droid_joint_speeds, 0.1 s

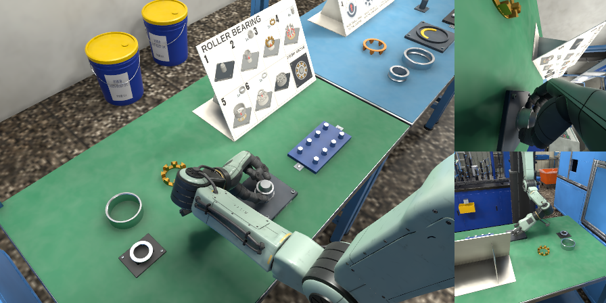R joints -9 5 80 -59 -93 35, 470 -141 38, -51 -57 -65, 73 -68 2, 43, tips 19 24 149, 31 87 149, 7 87 150, -13 52 67. Torso joints 750. Camera 108 288 818, 50 -43 -76, -64 -77 1

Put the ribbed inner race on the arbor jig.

[0.01, -0.02, 0.16, -0.01, -0.06, -0.13, 0.60, -0.001, -0.029, 0.000, 0.000, 0.020, 0.000, 0.000, 0.027, 0.001, 0.000, 0.000, 0.000, 0.001]
